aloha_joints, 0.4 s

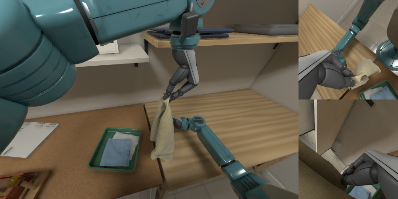R joints 20 24 -9 91 116 -69 2, 443 -109 194, -42 91 -2, 90 42 11, 0, tips 16 44 125, 22 51 126, 7 50 126. L joints 129 -21 -87 50 119 -98 -21, 389 -125 410, 5 55 -84, 8 83 55, 0, tips 14 -43 125, 21 -51 126, 4 -49 125. Torso joints 284. Base. Head -12 38. Camera 162 -18 592, 77 -16 -62, -21 -98 0
[2.247, -0.362, -1.520, 0.872, 2.076, -1.713, -0.364, 0.00, 0.014, -0.043, 0.125, 0.021, -0.051, 0.126, 0.004, -0.049, 0.125, 0.348, 0.425, -0.165, 1.582, 2.023, -1.204, 0.028, 0.00, 0.016, 0.044, 0.125, 0.022, 0.051, 0.126, 0.007, 0.050, 0.126, 0.284, 0.000, 0.000, 0.000, -0.209, 0.664]

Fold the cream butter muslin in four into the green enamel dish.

[2.222, -0.279, -1.488, 0.992, 2.074, -1.625, -0.309, 0.00, 0.019, -0.076, 0.109, 0.019, -0.028, 0.115, 0.005, -0.040, 0.119, 0.350, 0.487, -0.120, 1.580, 2.034, -1.238, 0.025, 0.00, 0.019, 0.078, 0.109, 0.018, 0.028, 0.114, 0.005, 0.038, 0.120, 0.284, 0.000, 0.000, 0.000, -0.212, 0.664]
